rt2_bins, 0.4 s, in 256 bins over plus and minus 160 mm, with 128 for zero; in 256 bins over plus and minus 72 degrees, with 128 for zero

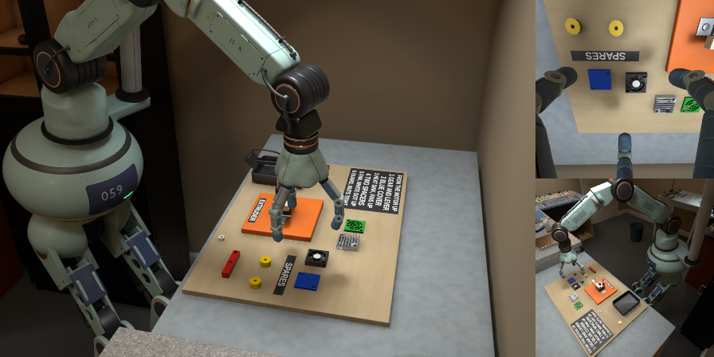R 587 28 122, 0 2 -100, 10 99 2, 108, tips 0 -64 147, 52 30 147, -53 30 147. Base. Camera 1110 -698 717, -56 67 -49, 78 63 -3

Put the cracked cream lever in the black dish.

0 78 175 158 126 128 60 118 128 136 128 118 122 128 138 121 128 128 128 128
